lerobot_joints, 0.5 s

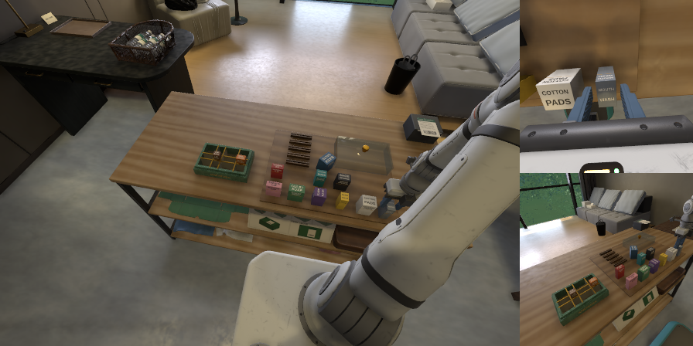R joints 31 33 125 0 21 -30, 422 -218 78, 0 0 -100, -1 -100 0, 41. Torso joints 549. Base. Camera -6 164 770, 56 11 -82, 19 -98 0
{"j1.pos": 31.1, "j2.pos": 33.4, "j3.pos": 125.3, "j4.pos": 0.1, "j5.pos": 21.3, "j6.pos": -30.3, "grip.pos": 37, "t1.pos": 549.1, "forward.pos": 0.0, "left.pos": 0.0, "turn_left.pos": 0.0}

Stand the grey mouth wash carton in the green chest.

{"j1.pos": 31.0, "j2.pos": 33.5, "j3.pos": 125.2, "j4.pos": 0.1, "j5.pos": 21.1, "j6.pos": -30.3, "grip.pos": 22, "t1.pos": 549.1, "forward.pos": -0.2, "left.pos": 0.0, "turn_left.pos": 0.0}
